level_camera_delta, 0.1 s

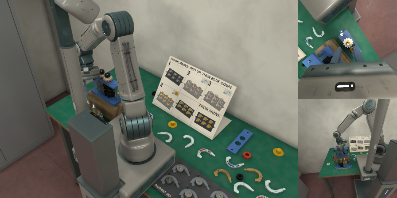R -293 914 1107, 7 97 -24, -96 0 -29, 36. Base. Camera 1971, -1 66 75, 100 1 0

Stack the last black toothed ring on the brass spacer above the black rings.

R511447530500520500500 B500500500
